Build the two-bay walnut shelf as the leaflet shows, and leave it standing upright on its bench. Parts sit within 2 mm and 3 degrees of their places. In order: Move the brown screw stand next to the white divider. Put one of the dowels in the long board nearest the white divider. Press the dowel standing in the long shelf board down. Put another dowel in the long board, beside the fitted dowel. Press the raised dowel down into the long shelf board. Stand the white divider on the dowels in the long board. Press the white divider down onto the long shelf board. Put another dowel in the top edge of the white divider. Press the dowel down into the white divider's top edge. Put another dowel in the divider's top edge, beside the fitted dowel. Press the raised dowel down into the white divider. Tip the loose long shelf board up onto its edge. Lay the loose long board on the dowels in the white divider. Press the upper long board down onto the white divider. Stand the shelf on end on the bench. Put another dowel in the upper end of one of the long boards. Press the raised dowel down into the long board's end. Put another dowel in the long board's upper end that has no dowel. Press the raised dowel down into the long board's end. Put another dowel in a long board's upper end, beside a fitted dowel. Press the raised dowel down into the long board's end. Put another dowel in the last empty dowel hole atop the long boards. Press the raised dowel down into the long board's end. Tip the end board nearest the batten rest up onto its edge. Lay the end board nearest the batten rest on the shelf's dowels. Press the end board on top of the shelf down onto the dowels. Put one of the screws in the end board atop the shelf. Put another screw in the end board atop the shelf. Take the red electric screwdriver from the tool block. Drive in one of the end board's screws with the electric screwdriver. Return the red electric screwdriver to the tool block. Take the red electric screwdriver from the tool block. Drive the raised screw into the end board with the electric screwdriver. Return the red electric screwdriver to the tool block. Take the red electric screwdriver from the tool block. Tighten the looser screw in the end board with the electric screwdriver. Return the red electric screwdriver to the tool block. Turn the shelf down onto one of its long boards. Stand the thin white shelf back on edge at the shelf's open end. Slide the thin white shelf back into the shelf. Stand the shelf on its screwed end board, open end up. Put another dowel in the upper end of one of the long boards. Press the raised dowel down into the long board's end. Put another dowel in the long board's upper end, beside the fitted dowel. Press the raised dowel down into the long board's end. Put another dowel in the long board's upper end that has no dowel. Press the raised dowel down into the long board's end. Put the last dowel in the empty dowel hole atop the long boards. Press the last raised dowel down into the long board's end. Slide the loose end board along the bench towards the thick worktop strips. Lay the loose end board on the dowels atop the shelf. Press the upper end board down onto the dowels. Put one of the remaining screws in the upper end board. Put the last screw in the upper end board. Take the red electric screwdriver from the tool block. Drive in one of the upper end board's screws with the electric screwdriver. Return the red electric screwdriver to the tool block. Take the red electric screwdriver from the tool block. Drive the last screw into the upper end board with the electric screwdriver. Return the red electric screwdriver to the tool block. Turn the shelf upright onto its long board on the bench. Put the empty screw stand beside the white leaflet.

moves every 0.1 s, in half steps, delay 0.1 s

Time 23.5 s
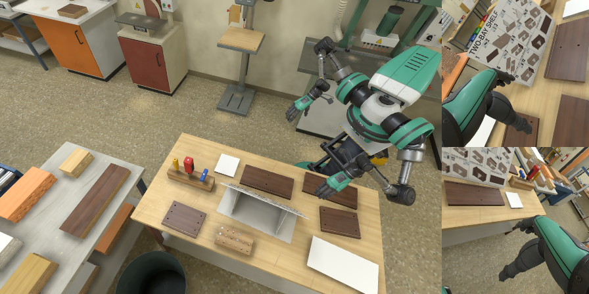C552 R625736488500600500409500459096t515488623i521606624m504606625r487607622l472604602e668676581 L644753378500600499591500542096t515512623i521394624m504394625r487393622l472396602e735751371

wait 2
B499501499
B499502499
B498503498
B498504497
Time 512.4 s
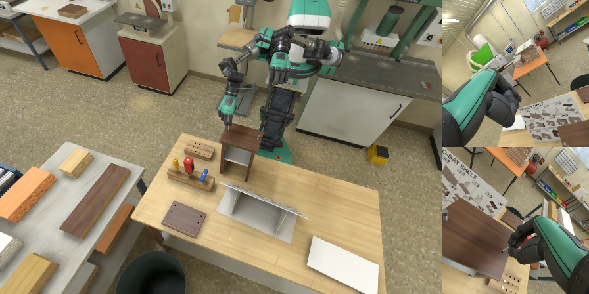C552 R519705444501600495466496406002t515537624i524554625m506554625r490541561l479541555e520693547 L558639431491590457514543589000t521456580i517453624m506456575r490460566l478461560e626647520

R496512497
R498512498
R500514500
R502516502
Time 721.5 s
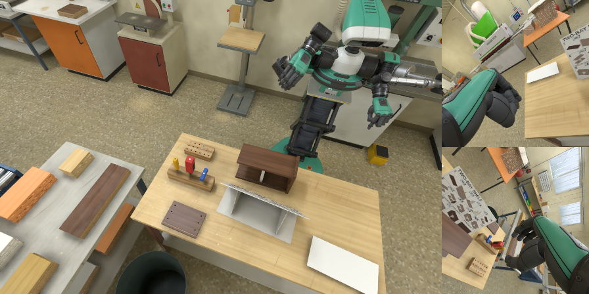C552 R580645447460592503467489406042t515518624i521575625m504575625r487576622l472578609e592671515 L686689428498595469507531595000t521456580i518452625m506456575r490460566l478461560e774657468

R541496497478512469500e493496507
R541496497478512469500e496500503
R541494497480514471500e498504502
R541498497480514471500e498510500 L500500500
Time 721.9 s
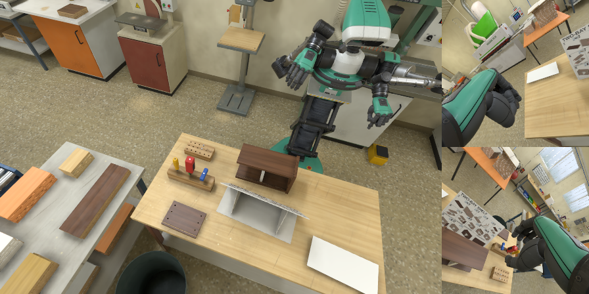C552 R589645445481598491455483413042t515518624i521575625m504575625r487576622l472578609e591671516 L686689428498595469507531595000t521456580i518452625m506456575r490460566l478461560e774656468

R541498497480512471500e500516498
R533500498483510476500e503514494
R524496499487506480500e498504500
R514498500493504489500e495504505
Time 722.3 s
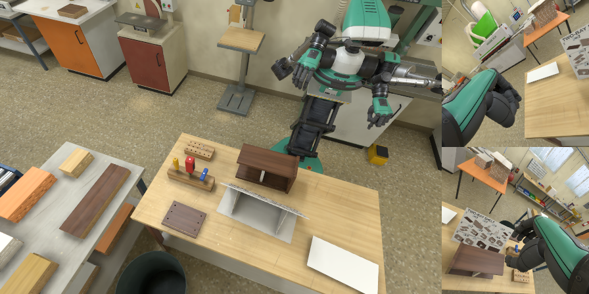C552 R597644444497598478445481419042t515518624i521575625m504575625r487576622l472578609e591673515 L686689428498595469507531595000t521456580i518452625m506456575r490460566l478461560e774656468

R504500501
hold
hold
hold
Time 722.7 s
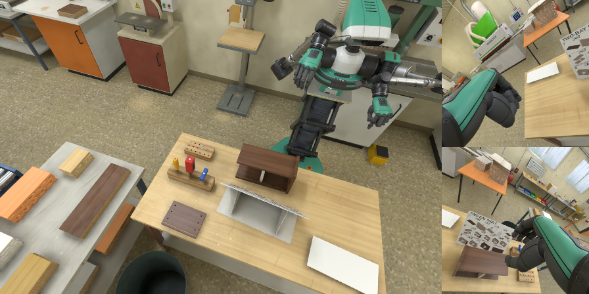C552 R598645444499598478444481419042t515518624i521575625m504575625r487576622l472578609e590673516 L686689428498595469507531595000t521456580i518452625m506456575r490460566l478461560e774656468

hold
B501498500
B506493500
B512485500
B519477500
